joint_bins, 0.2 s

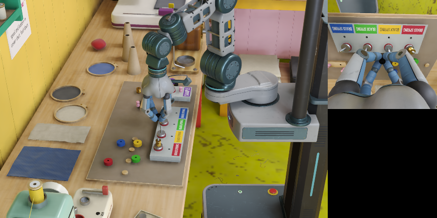R joints -21 -23 -2 117 0 66 3, 433 265 99, 0 0 -100, 77 64 0, 11, tips 0 -15 157, 15 0 157, 0 15 157, -15 0 157. Torso joints 531. Base. Camera 366 1797 1096, 3 -84 -54, -100 -2 -1

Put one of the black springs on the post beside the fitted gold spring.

121 127 130 127 127 126 139 0 128 128 128 128 128 128 128 128 128 128 128 128 128 128 128 128
